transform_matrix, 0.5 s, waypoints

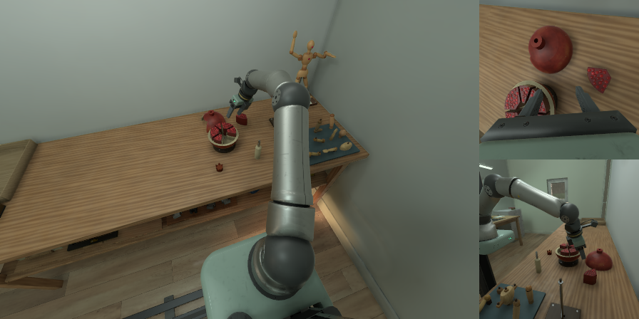R 743 -100 122, 21 37 -91, 36 -89 -28, 66. Camera 3 126 736, 57 -20 -79, -33 -94 0
matrix: 0.910 0.358 0.207 0.743 0.266 -0.890 0.370 -0.100 0.317 -0.282 -0.906 0.122; gripper: 0.066

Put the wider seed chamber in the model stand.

matrix: 0.549 0.681 0.484 0.786 0.469 -0.731 0.496 -0.169 0.692 -0.045 -0.721 0.085
